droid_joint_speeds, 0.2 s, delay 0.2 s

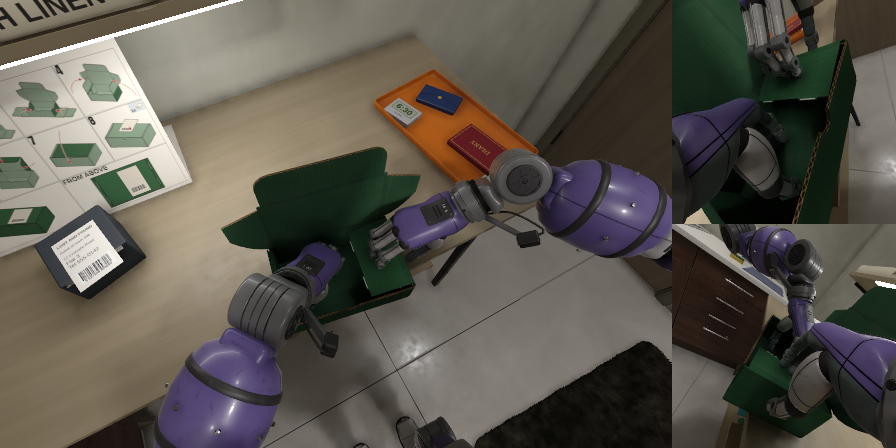R joints 36 48 -39 106 93 -56 -52, 388 -93 969, 6 30 -95, 18 93 31, 44, tips 15 17 125, 21 78 125, 4 75 125, -12 76 122. L joints 39 31 -48 108 42 -65 -3, 419 32 917, 5 2 -100, -59 81 -1, 51, tips 15 -14 124, 21 -80 126, 4 -79 125, -13 -80 121. Torso joints 529. Base. Camera 235 90 1500, 43 -20 -88, -45 -89 -1

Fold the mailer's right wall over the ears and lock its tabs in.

[0.44, -0.23, -0.36, -0.06, -0.55, -0.57, 0.53, 0.55, 0.000, 0.000, 0.000, 0.000, 0.000, 0.000, 0.000, 0.000, 0.000, 0.000, 0.000, 0.000, 0.00, 0.00, 0.00, 0.00, 0.00, 0.00, 0.00, 0.48, 0.000, -0.003, 0.005, -0.001, 0.006, 0.001, 0.000, 0.000, 0.000, 0.000, 0.000, 0.000, 0.000, 0.000, 0.000, 0.00]
